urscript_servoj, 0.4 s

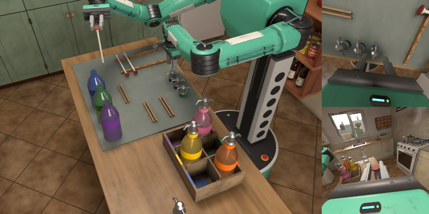R joints 61 23 -23 76 -79 66 -45, 767 -119 413, 31 94 -12, 95 -32 0, 24. L joints 90 2 -102 102 -93 78 99, 430 -116 108, 0 1 -100, -3 -100 -1, 50. Torso joints 701. Base. Camera 979 984 1055, -28 -64 -71, -91 42 -2
servoj([1.0571, 0.4058, -0.4097, 1.3311, -1.3849, 1.1459, -0.7830]) # right
rq_move(199) # right
servoj([1.5732, 0.0306, -1.7888, 1.7788, -1.6190, 1.3630, 1.7279]) # left
rq_move(140) # left
set_torso([0.701])
set_base([0.000, 0.000, 0.0000])

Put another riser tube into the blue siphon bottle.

servoj([1.1235, 0.2888, -0.3752, 1.1050, -1.3305, 1.1107, -0.9541]) # right
rq_move(255) # right
servoj([1.5735, 0.0290, -1.7885, 1.7789, -1.6188, 1.3635, 1.7295]) # left
set_base([0.000, 0.000, -0.0001])
